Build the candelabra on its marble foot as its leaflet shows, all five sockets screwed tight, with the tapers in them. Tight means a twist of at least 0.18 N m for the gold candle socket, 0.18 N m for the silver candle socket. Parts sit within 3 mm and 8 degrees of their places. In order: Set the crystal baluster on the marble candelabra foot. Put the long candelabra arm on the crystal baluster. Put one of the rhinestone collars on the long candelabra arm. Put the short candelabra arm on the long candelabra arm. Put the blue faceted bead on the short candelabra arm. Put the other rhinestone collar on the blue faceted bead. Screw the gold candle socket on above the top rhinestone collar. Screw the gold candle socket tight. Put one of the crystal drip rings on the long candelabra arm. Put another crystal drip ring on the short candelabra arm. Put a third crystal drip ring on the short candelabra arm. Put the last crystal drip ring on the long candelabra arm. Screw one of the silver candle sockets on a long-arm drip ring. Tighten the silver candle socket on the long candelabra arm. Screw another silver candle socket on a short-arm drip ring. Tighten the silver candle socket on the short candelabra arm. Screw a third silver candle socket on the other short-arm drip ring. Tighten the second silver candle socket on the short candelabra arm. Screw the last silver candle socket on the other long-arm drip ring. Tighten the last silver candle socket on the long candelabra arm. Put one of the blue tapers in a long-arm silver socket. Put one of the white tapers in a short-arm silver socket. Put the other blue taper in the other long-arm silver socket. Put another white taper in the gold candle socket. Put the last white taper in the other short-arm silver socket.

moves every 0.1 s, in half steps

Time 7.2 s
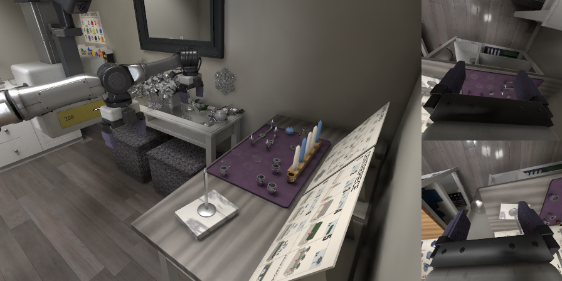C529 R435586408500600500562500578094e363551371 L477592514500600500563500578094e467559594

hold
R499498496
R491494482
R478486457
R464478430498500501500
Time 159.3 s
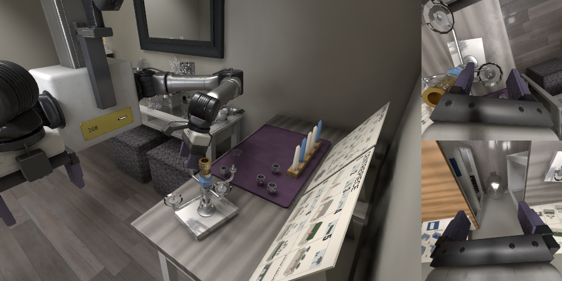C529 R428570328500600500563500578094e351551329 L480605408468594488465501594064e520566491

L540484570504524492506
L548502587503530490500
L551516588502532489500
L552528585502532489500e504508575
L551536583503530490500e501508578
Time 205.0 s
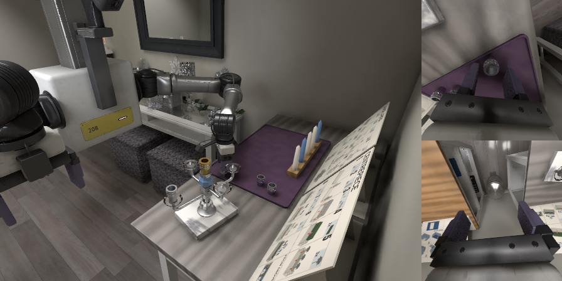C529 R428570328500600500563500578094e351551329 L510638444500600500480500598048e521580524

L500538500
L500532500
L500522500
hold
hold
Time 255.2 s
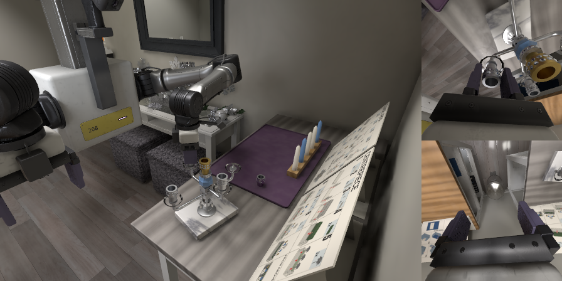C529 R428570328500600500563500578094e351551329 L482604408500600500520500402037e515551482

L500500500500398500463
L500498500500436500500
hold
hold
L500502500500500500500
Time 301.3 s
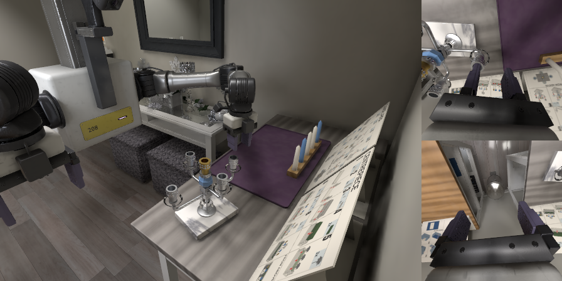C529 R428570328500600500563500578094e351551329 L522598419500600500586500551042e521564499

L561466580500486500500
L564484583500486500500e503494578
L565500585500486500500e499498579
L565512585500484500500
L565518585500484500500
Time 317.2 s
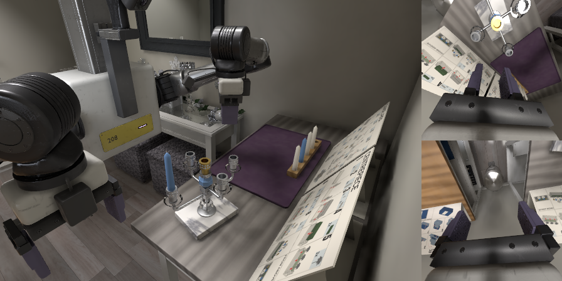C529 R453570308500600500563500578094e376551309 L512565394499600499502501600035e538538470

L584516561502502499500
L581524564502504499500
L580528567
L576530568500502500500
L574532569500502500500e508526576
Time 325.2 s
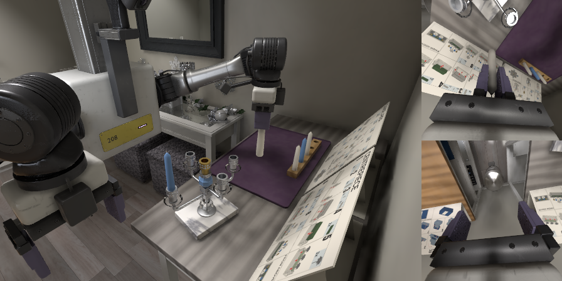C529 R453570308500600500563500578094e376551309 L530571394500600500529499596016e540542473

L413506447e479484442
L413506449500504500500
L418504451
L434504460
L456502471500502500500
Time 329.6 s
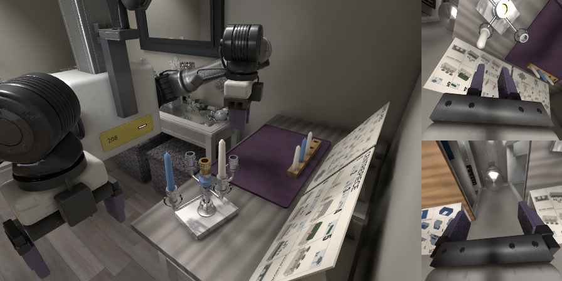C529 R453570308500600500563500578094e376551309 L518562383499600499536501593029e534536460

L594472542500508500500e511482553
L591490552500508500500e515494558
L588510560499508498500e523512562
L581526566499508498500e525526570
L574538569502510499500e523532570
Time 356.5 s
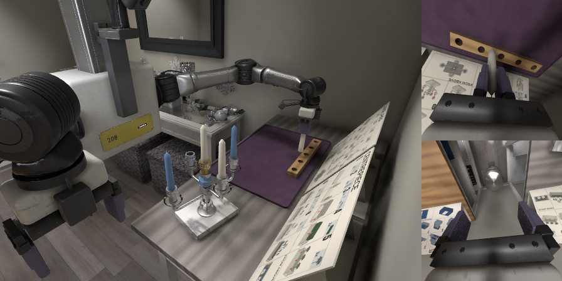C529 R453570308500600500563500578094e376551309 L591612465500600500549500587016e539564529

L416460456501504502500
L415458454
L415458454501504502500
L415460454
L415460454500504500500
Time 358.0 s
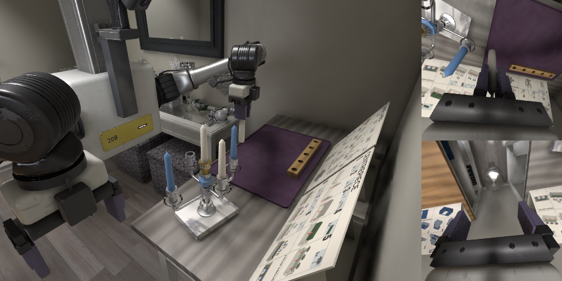C529 R453570308500600500563500578094e376551309 L522578429500600500558500582016e541543507

L413476453500504500500e496462429
L410482452500504500500e491462422
L409486450501504502500e488462419
L410490452499504503500e483464417
L410494452498504501500e478466416
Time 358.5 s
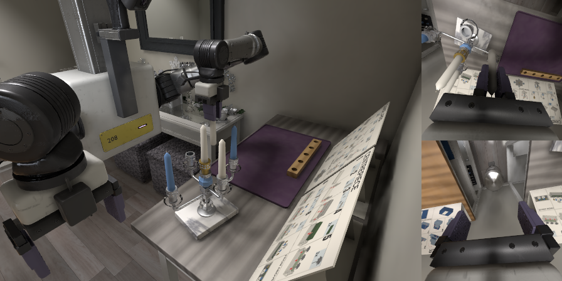C529 R453570308500600500563500578094e376551309 L497573416500600500560500580016e538533486

L415496454500504500500e477472419
L434498464e479480435
L455500476e484486457
L479500489
L494500496
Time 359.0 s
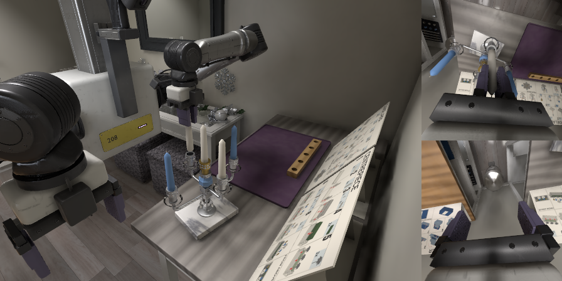C529 R453570308500600500563500578094e376551309 L482573408500600500562499579016e533527471

hold
L500498500500502500500
hold
L500500500
hold
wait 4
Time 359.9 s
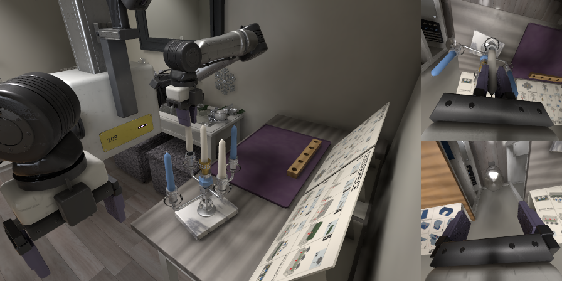C529 R453570308500600500563500578094e376551309 L482573407500600500562500578016e533527471

L501510502498500501500
L499520503
L500520500
L500516500
L500514500
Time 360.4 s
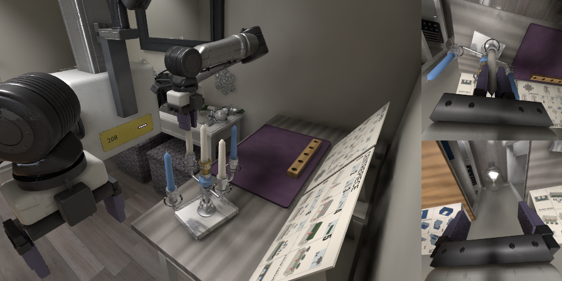C529 R453570308500600500563500578094e376551309 L481577408500600500563500578016e534530470

L500514500
L500516500
L500516500
L500514500
L500512500
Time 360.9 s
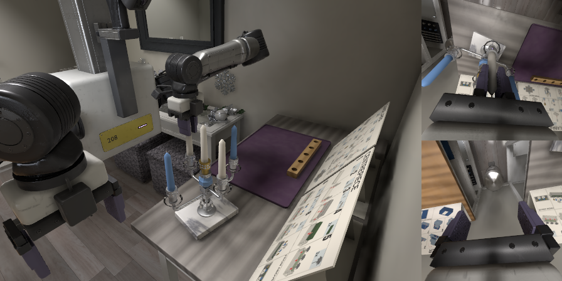C529 R453570308500600500563500578094e376551309 L481581408500600500562500578016e535532470

L500508500
hold
hold
L500502500500500500513
hold
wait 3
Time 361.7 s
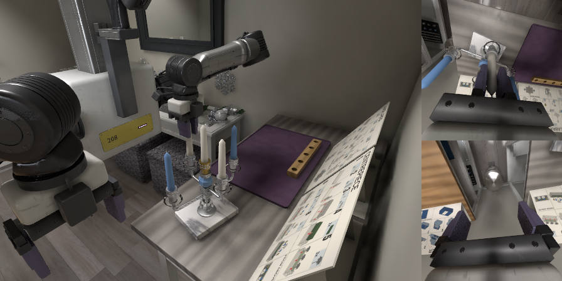C529 R453570308500600500563500578094e376551309 L481582408500600500562500578024e536532469

L500500500
hold
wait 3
L500478500e494484506
L501454502e490474512
L504438505e490472519
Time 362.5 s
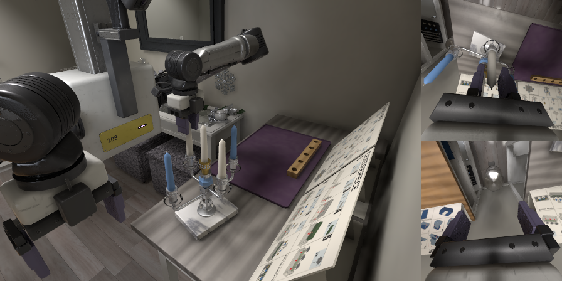C529 R453570308500600500563500578094e376551309 L481577408500600500562500578029e534529471

L510430511e492474526
L527432533e501482551
L544442556500500500521e509494578
L556464573e515510595
L564488581e518526602
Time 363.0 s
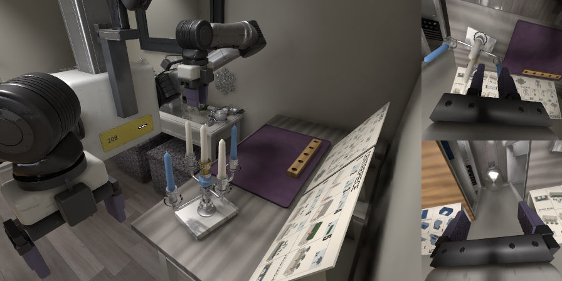C529 R453570308500600500563500578094e376551309 L489562417500600499562501578029e535527487

L566502582e517536605
L564508583e512544602
L564512581e506548600
L561516576e500546594
L550514561e495538574
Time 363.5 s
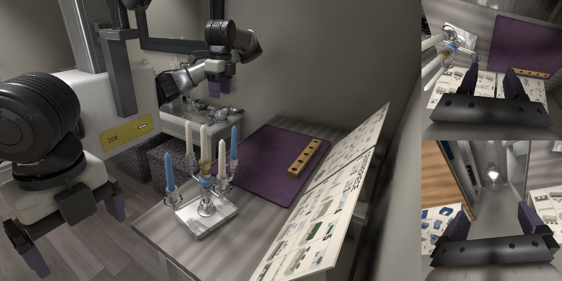C529 R453570308500600500563500578094e376551309 L508563441500600499562501578050e538538515

L533512543e495528551
L516506522
hold
hold
hold
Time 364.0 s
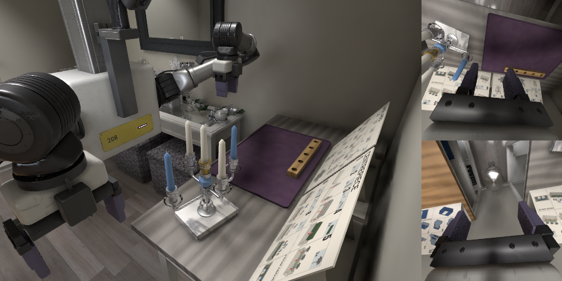C529 R453570308500600500563500578094e376551309 L513565447500600499562501578050e537542522

hold
hold
hold
hold
hold
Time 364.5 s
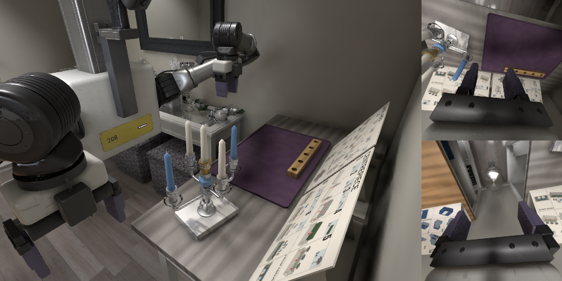C529 R453570308500600500563500578094e376551309 L513565447500600499562501578050e537542522

hold
hold
hold
hold
hold
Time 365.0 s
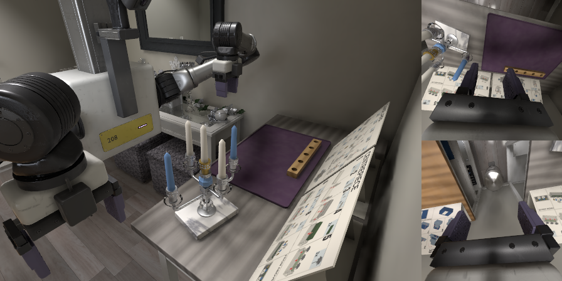C529 R453570308500600500563500578094e376551309 L513565447500600499562501578050e537542522

done
